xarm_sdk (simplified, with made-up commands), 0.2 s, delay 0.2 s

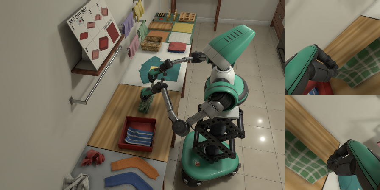R 553 -140 145, 16 -2 -99, 98 13 16, 0, tips 15 42 125, 21 52 126, 5 51 126, -13 47 121, -28 49 109. L 555 75 146, 17 0 -99, -98 13 -16, 0, tips 15 -40 125, 22 -51 126, 6 -50 126, -13 -47 122, -28 -49 109. Base. Camera 209 1222 1303, 22 -70 -68, -97 -26 -6
right.set_servo_cartesian([552.8, -140.2, 144.9, 170.8, 2.4, 97.4])
right.set_gripper_position(0)
right.move_thumb(15.0, 42.1, 124.7)
right.move_index(21.3, 52.1, 126.0)
right.move_middle(5.5, 50.7, 125.7)
right.move_ring(-12.5, 47.1, 121.2)
right.move_little(-27.8, 49.2, 109.0)
left.set_servo_cartesian([555.4, 75.2, 146.2, -170.6, 1.4, -97.4])
left.set_gripper_position(0)
left.move_thumb(14.7, -40.0, 124.7)
left.move_index(21.8, -50.9, 125.8)
left.move_middle(5.9, -49.5, 125.5)
left.move_ring(-12.6, -47.0, 121.6)
left.move_little(-27.8, -48.5, 109.3)
base.move(0.0, 0.0, 0.0)

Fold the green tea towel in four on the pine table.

right.set_servo_cartesian([521.8, -139.7, 108.5, 164.2, 3.2, 97.1])
right.move_thumb(21.1, 86.0, 96.5)
right.move_index(18.7, 26.1, 112.1)
right.move_middle(4.8, 38.2, 118.1)
right.move_ring(-12.5, 47.9, 121.1)
right.move_little(-27.7, 49.2, 109.0)
left.set_servo_cartesian([525.0, 75.3, 109.3, -164.0, 2.2, -97.1])
left.move_thumb(21.4, -84.0, 97.5)
left.move_index(18.1, -25.6, 112.7)
left.move_middle(4.8, -36.6, 117.8)
left.move_ring(-12.6, -46.4, 121.6)
